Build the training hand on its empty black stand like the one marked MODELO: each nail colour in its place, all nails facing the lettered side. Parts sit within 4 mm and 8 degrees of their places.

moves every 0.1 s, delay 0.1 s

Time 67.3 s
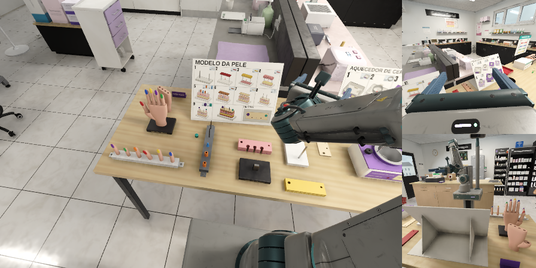C551 R589588369566508575575492435110e567522265 E509551

hold
B501500503
B502500512
B503500525
B505500539
R499500500 B507500550
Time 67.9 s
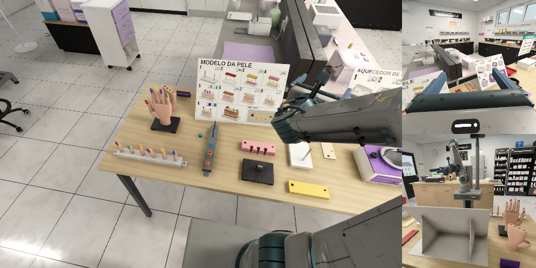C551 R589588369566507575575492435110e567522264 E509551

R499500501 B509500560
R499500501 B510501568
B511501574
R499500500 B512501578
B512501580
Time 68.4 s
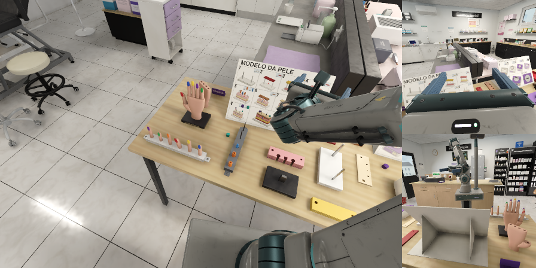C551 R589588369566507575575492434110e567522265 E509551

B512501581
B512501580
B511501576
B510501570
B509501561
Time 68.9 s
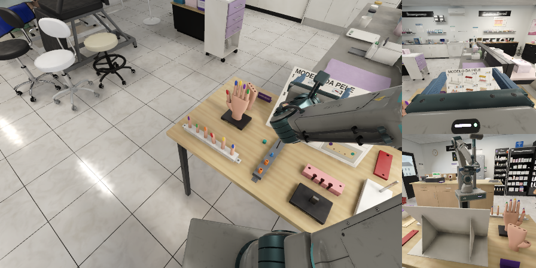C551 R588588369566508575575492434110e566522265 E509551

B508501552
R501500500 B507500541
B505500530
B502500517
R502500499
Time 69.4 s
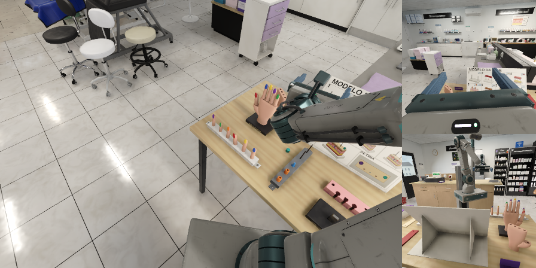C551 R589588369566508575575492434110e567522265 E509551

hold
hold
hold
hold
E499500
E486498
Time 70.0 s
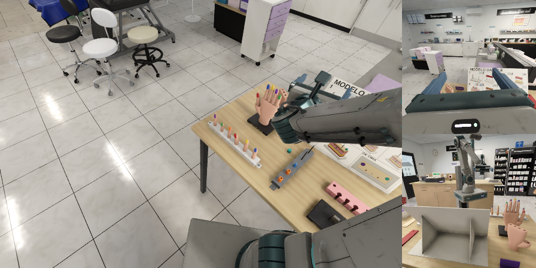C551 R589588369566507575575492434110e567522265 E509551

E459495
E426492
E400489
E391489
E403490
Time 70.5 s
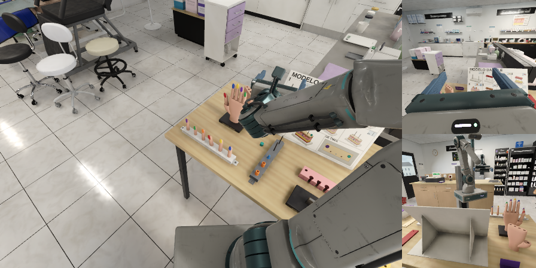C549 R544589389541508591591492460110e554523283 E492549

E434493
hold
hold
hold
hold
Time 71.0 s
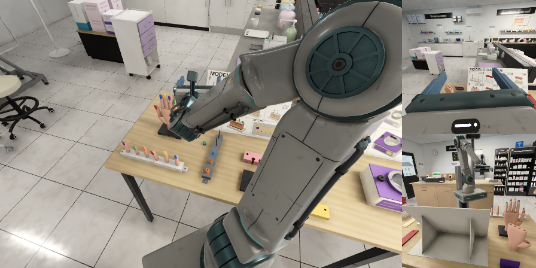C547 R498590394513507599599492488110e537523296 E475547

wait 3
R501500501500500501500
R502499502500502503500
R505498505500504507500
R507497508500505512500
R511497511501507517500e505502506
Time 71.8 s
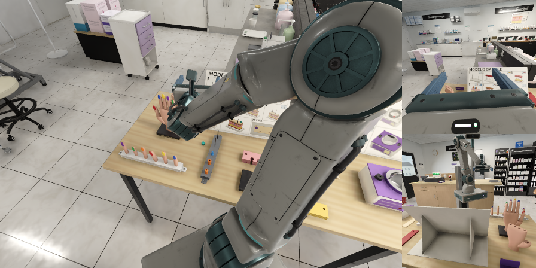C547 R499589396516508598599499484110e539524297 E475547

R515498514501510522500e503502507
R516498516501512526500e504503509
R519499517502514530500e507504511
R521501518502517534500e507505513
R521504520503519537500e507506515
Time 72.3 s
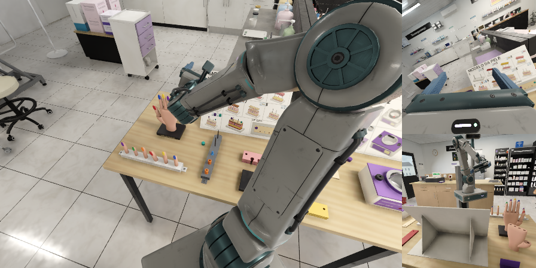C547 R507588404531517594583543465110e541526302 E475547

R521507520504521539500e506507517
R522511520505524542500e506508519
R521514520506527544500e505508521
R518518520507529545500e504509523
R515521519507532545500e502511525
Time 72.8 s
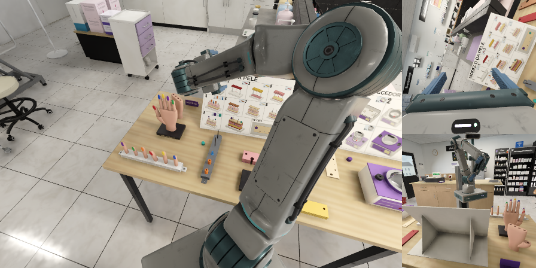C547 R518593415547540579511586450110e544530313 E475547

R511524518508535546500e500512526
R506526518509538545500e498513527
R501527517509541544500e495514528
R497527517508543542500e493515529
R492527517508545540500e491515529
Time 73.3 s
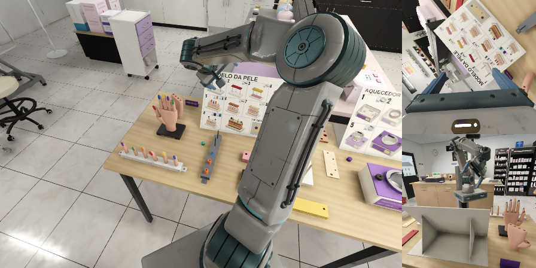C547 R522606424547571553421561489110e543537327 E475547

R487526518508546538500e488516529
R482525518507547535500e485517528
R478522519506547533500e483517527
R475519520505547530500e481517525
R472516520505547528500e480518524
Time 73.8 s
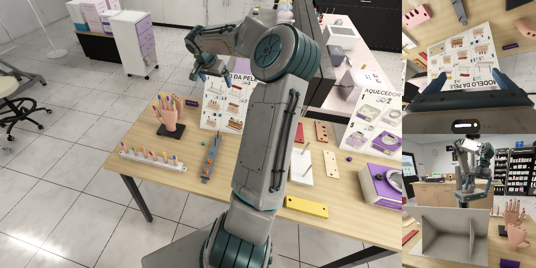C547 R513619434528591529425501567110e534546342 E475547

R469513521504545526500e479518521
R468510521503543524500e478517519
R467506521502541522500e477516517
R466504521502539521500e477515515
R465501520502535519500e478515513
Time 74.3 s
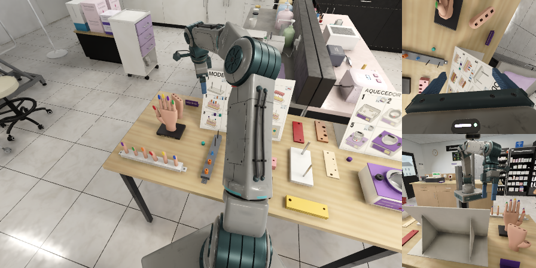C547 R497624445505598520501480598110e522555352 E475547

R465499518501532517500e479514511
R467497516500529516500e479512509
R468496515500526515500e480511507
R471495513500522513500e483511505
R473495511500519511500e485510504
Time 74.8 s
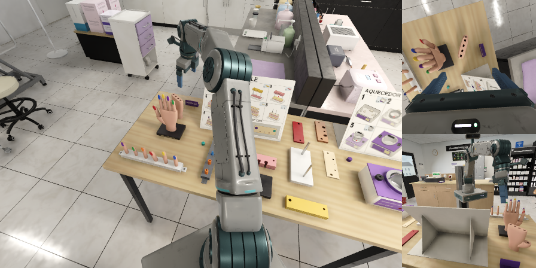C547 R479623454487597523557488581110e511562357 E475547

R477495509500515510500e487507503
R480495507500512508500
R485496505500509506500
R489497503500507504500
R494499501
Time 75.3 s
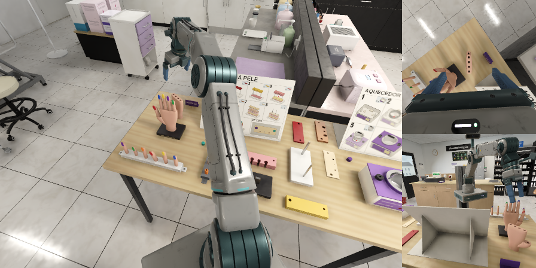C547 R469621458479594526576499565110e506565359 E475547

R498499500500501501500
hold
hold
hold
R499507501500500500466
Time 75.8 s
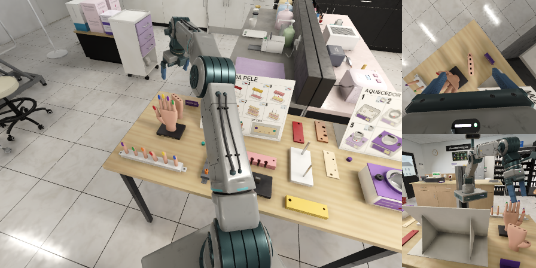C547 R468621458478594526577500563110e506565358 E475547

R499516502
R499530503
R499541504
R499548505
R498550505501501500500
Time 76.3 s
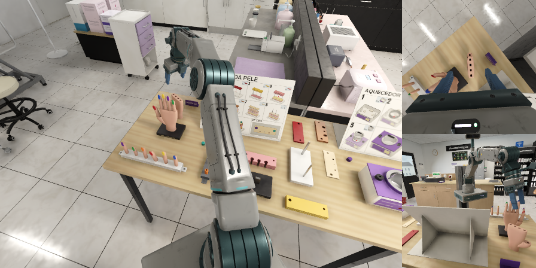C547 R468635459479594526577500563076e506570361 E475547

R498548504
R498545503
R499540503
R499534503
R499525502
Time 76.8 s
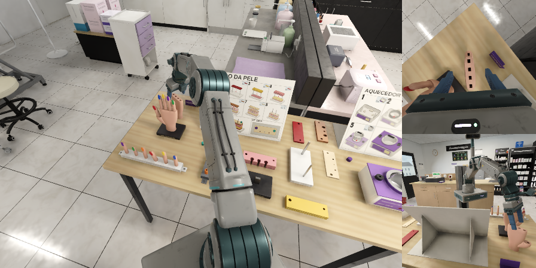C547 R467658461479594527578500563076e504580365 E475547

R499518501
R499510500
hold
hold
hold
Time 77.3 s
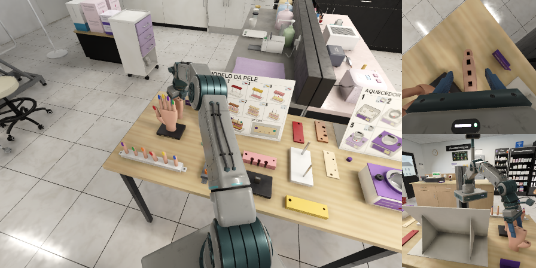C547 R466665462479594527578500563076e504582366 E475547

hold
R500500500500500500460
R500500500500500500460
R500500500500500500460
R500500500500500500464
hold
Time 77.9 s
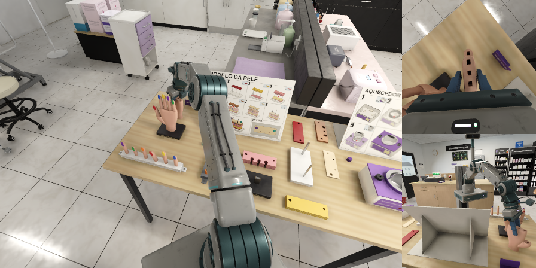C547 R466665462479594527578500563030e504582366 E475547

hold
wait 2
R500492500
R501482500
R504467497500499500500
R510456492500498501500
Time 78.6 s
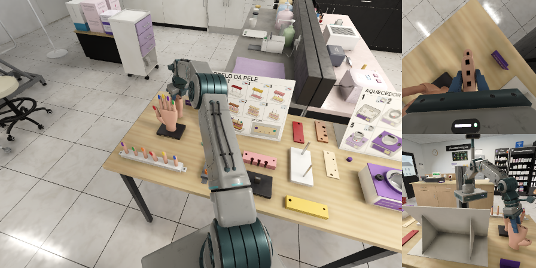C547 R467658461479594527578500563030e505579365 E475547

R518452485500497501500e520462484
R525456479500496500500e525459481
R531464474500494500500
R535472470500493500500
R539481467499492500500
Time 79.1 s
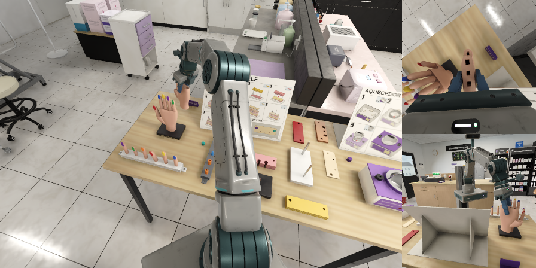C547 R480638450476594526572499570030e517558354 E475547

R541489465499492500500
R542494464499491500500
R542496464500491500500
R542496464500491500500e531481473
R542496464499491500500e530483473
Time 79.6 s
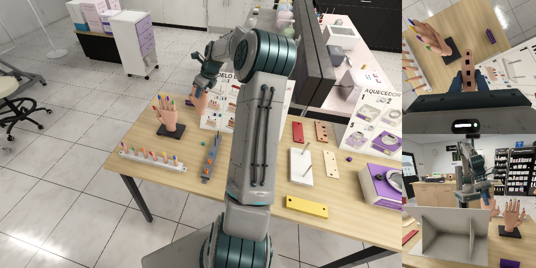C547 R501634431472594521560499580030e533544340 E475547

R542497464499492500500e527485473
R542498464500492500500
R542500464500492500500
R543501464500492500500
R542504464499492500500
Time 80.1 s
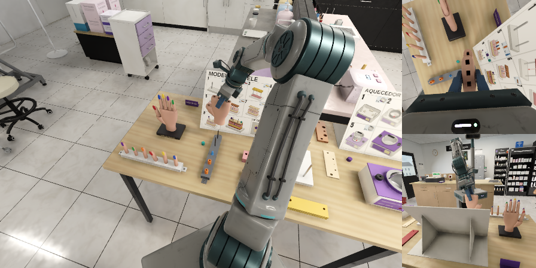C547 R523634412470594517548499588030e545537326 E475547

R542506464499492500500
R541508465500493500500e520496478
R541510465500494500500
R541512465500494500500
R540514465499494500500
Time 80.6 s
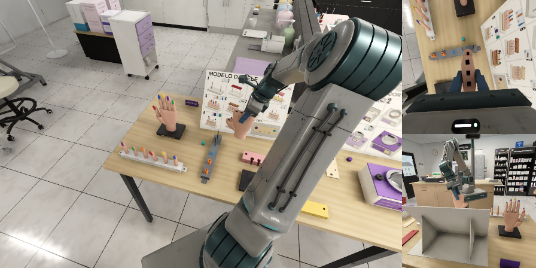C547 R545638394468594513536499593030e554534315 E475547

R539515466499494500500
R537514468500495500500
R528511476500496500500
R518507484e511503493
R508503493
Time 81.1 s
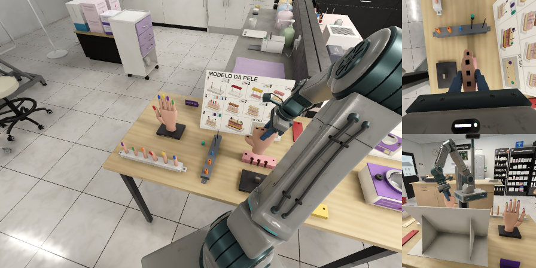C547 R561645380467594510529500596030e561535309 E475547

R503500498
R500499500
hold
hold
hold
hold
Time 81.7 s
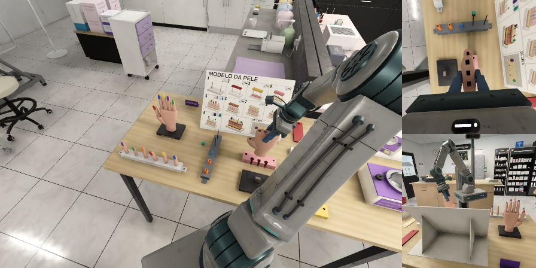C547 R562645379467594510529500596030e562535308 E475547

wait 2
R498499493
R494499483
R490499470
R487499459
R485499454
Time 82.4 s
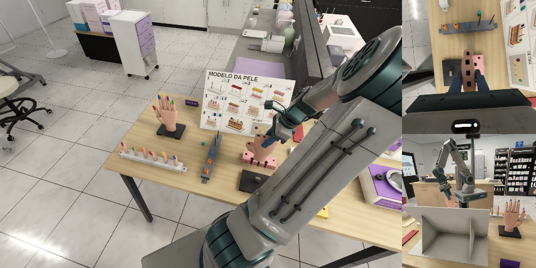C547 R558645368467594510529500596030e557531301 E475547

R484499455
R488504465
R492509477
R497510489
R499508497
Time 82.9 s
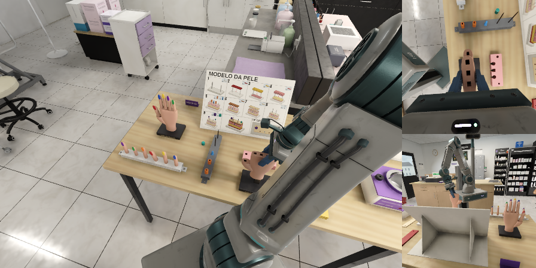C547 R553649352467594510529500596030e550526294 E475547

R500506500
R500506500
R500506500e509503500
R500506500e509503500
hold
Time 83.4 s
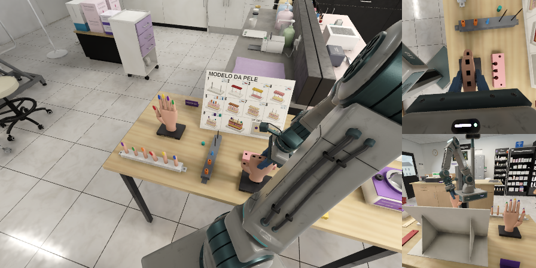C547 R553651353467594510529500596030e553528295 E475547

hold
R500499500
R500494500
R501493499
R503496499
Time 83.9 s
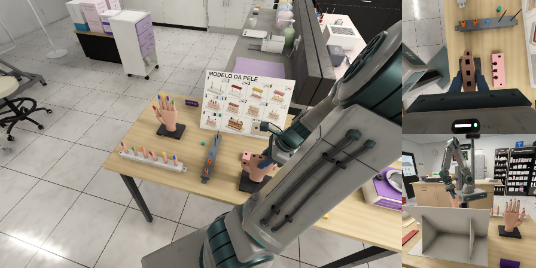C547 R553649352467594510529500596030e551527294 E475547

R503502499
R502506500
R500507500
R499506500
hold
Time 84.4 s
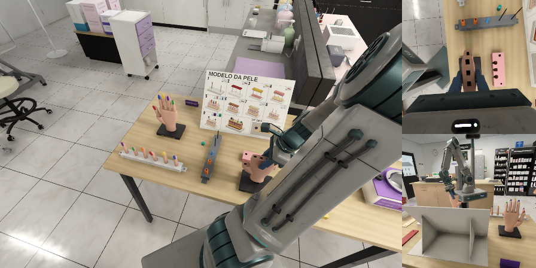C547 R554651352467594510529500596030e553528295 E475547

hold
R500499500
R500494500
R501493499
R502496499
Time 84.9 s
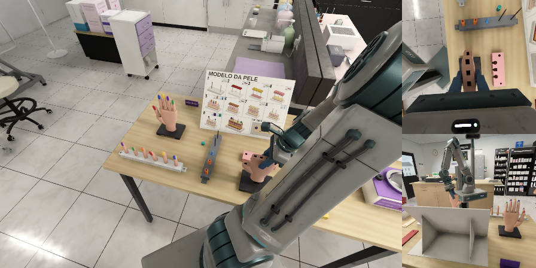C547 R554649352467594510529500596030e552527294 E475547

R502502500
R501506500
R500507500
R500505500
R500503499
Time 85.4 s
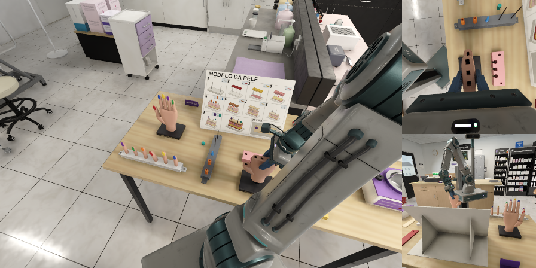C547 R554651352467594511529499596030e553528295 E475547

R499502499
hold
hold
R501506499
R502512500
R502514500
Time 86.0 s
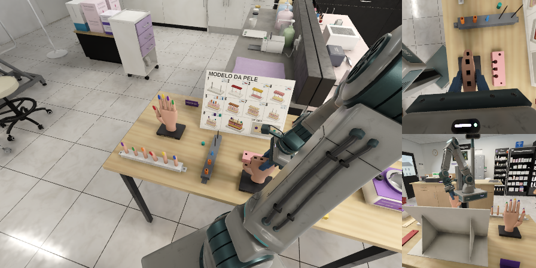C547 R555654352467594511529499596030e557529296 E475547

R501512500
R500510499
R500508499
R500505499
R500503500499500500526
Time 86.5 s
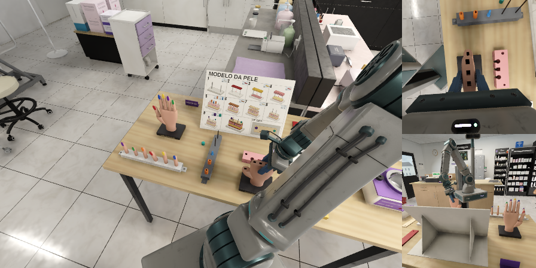C547 R555659352467594511529499596030e561532299 E475547

hold
R500501500
hold
R500499500
R500492500
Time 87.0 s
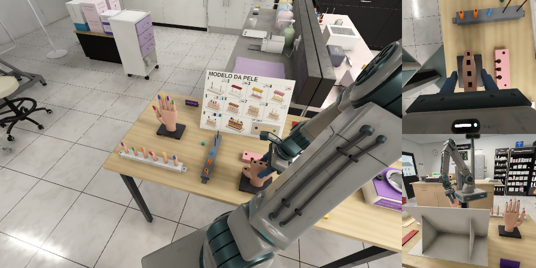C547 R555660352467594510529500596056e561532299 E475547

R498482501
R485474504501500501500e479488488
R469472508502499503500
R455480512502499505500
R446490515502500506480
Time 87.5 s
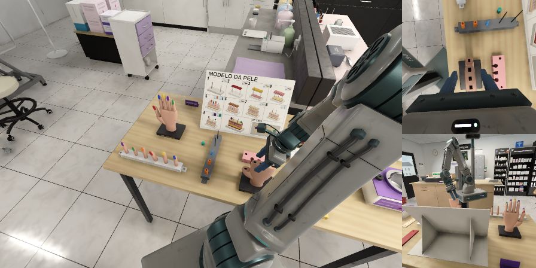C547 R546649354464593511528499596056e550527295 E475547

R443497516502500506500
R442499516502500506500
R442500516502500506500
R442502516502500507500e506506516
R442503516503500507500e511510521
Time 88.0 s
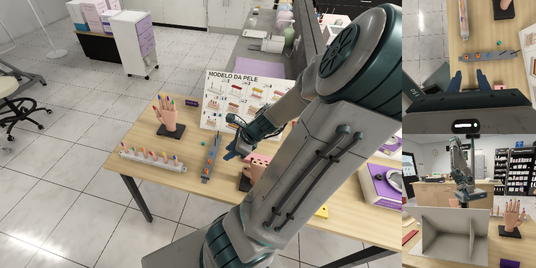C547 R514648363454588514528499596036e548527302 E475547

R442504516503500507500e512512526
R442506516503500506500e511514531
R442507516502500506500
R443508515502500506500
R443509516502500506500
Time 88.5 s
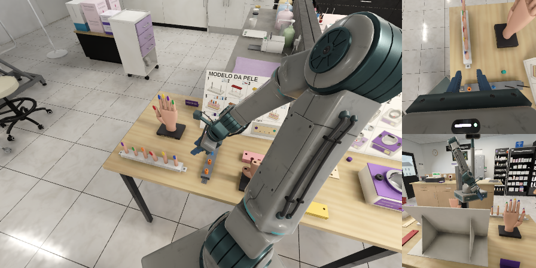C547 R487651370446583517528498596036e551535318 E475547

R443511516502501506500
R444512516502501505500
R446513514502500504500
R449513514502500504500
R460510511
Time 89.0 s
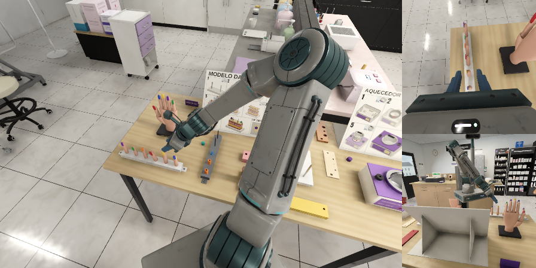C547 R456657378439577519528498596036e546548341 E475547

R474507508501501502500
R488503504
hold
R500500500
hold
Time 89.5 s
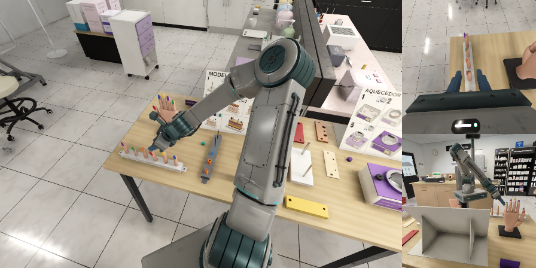C547 R449659380437575521529498596036e543553346 E475547

hold
hold
R497508501
R493517501500499500500
R490527501
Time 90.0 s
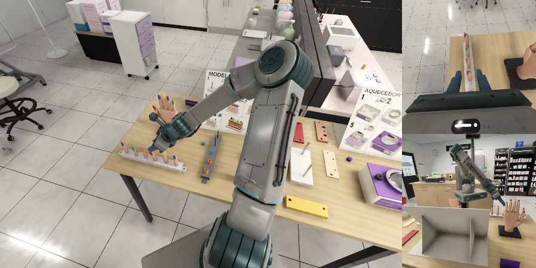C547 R447662380437575520528498596036e543556350 E475547

R490532501
R492529501
R495522501
R498511501
hold
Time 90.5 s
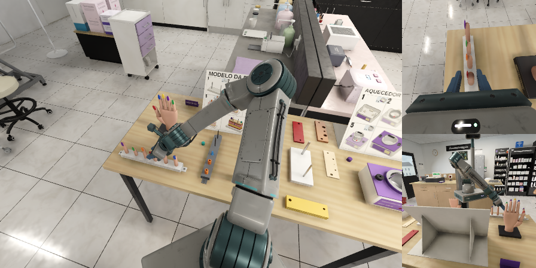C547 R443674381437575520528498596036e544571359 E475547

R500500500
R500500499500500500464
hold
hold
R500500500
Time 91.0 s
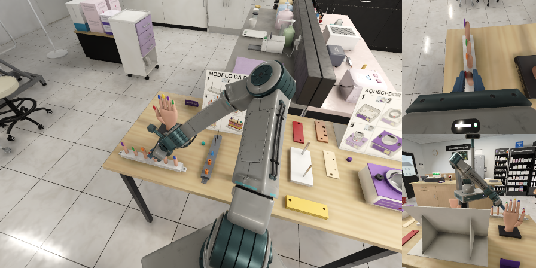C547 R443674381437575520528497596017e544571359 E475547

hold
hold
hold
R500492499
R501483500
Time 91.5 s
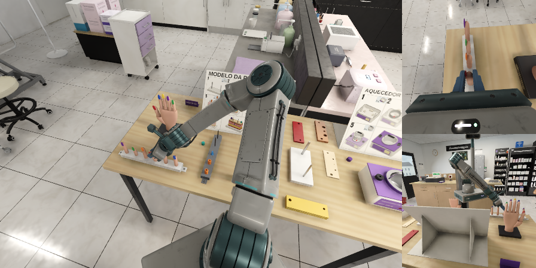C547 R444673381437575520528497596017e543570358 E475547

R509471505
R519465511
R531465516
R538469517
R545474511
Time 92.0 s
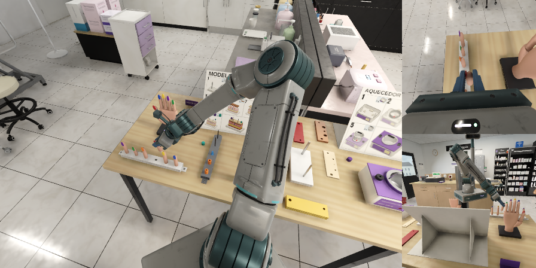C547 R455658387437575520528498596017e544551344 E475547

R548478502
R550483491
R550486485
R549489481500500500500e529489463
R549490480e527490462
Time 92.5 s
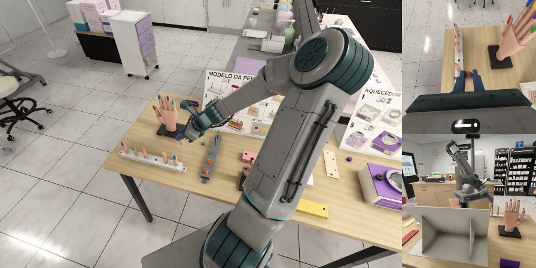C547 R481649382437575521528497596017e557541325 E475547

R549491478e521489460
R548492477500500501500e514488460
R547493475e511489460
R546494473500500500500e508490461
R545497470e505491462
